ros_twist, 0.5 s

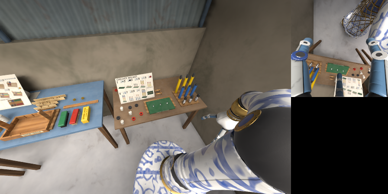R 248 -229 396, 0 0 -100, 0 100 0, 142, tips 0 -82 147, 71 41 147, -71 41 147. Base. Camera 17 153 917, 66 2 -75, 2 -100 0

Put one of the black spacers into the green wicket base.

twist: {linear: {x: 0.000, y: 0.000, z: 0.000}, angular: {x: 0.00, y: 0.00, z: 0.00}}
gripper: {position: 0.142}
thumb: {thumb_x: 0.000, thumb_y: 0.000, thumb_z: 0.000}
index: {index_x: 0.000, index_y: 0.000, index_z: 0.000}
middle: {middle_x: 0.000, middle_y: 0.000, middle_z: 0.000}
cmd_vel: {linear: {x: 0.128, y: 0.034}, angular: {z: 0.311}}
